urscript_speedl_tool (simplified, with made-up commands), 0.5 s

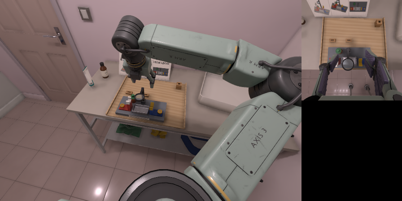R -33 358 441, 9 91 41, 98 0 -20, 70. Camera 567, 0 74 67, 100 0 0

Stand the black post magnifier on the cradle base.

halt
